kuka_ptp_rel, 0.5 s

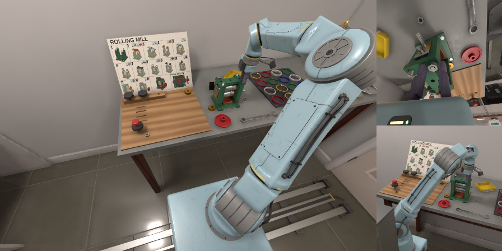R joints 62 34 55 87 -55 88 -107, 525 -240 162, 1 -1 -100, -98 20 -1, 25. Torso joints 376. Base. Camera 14 166 558, 61 -16 -78, -25 -97 0

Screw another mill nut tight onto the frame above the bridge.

PTP_REL {A1 6.33, A2 10.14, A3 18.12, A4 -1.83, A5 -18.21, A6 10.91, A7 -45.93}
